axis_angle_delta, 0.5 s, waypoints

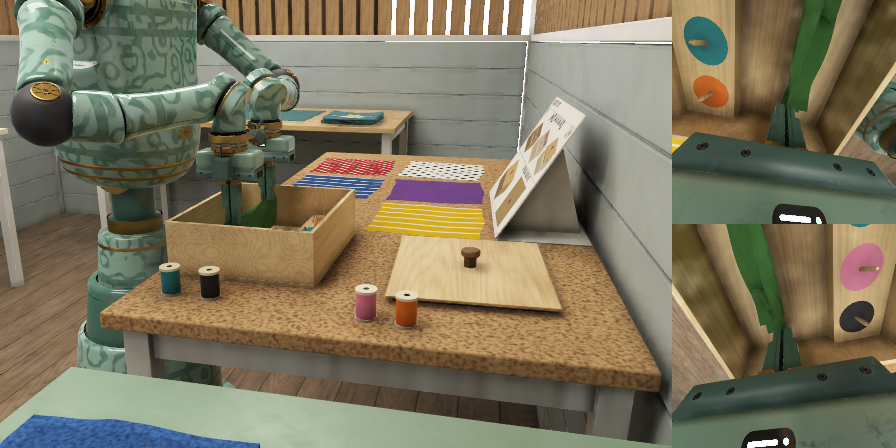R 359 -238 896, 0 0 -100, 100 1 0, 2. L 358 -60 896, 0 1 -100, -100 0 0, 2. Base. Camera 805 -1220 1202, -24 93 -29, 97 25 0

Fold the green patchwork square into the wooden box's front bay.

right position: 2.3 0.0 -2.3; rotation: -0.31 -0.94 -0.17 0.2; gripper: 0.2
left position: 2.3 0.0 -2.3; rotation: -0.25 -0.95 0.19 0.2; gripper: 0.1
base: 0.0 0.0 0.0
